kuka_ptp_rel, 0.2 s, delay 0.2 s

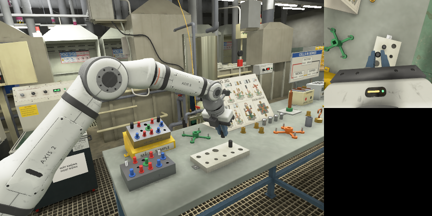R joints 11 39 70 7 44 164, 796 -148 95, 46 2 -89, 2 -100 -1, 15. Torso joints 385. Base. Camera 139 -493 415, 66 71 -26, 71 -70 -9

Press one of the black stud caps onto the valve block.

PTP_REL {A1 -1.10, A2 -6.26, A3 9.19, A4 2.12, A5 -2.64, A6 -4.14}
GRIP(0.1)
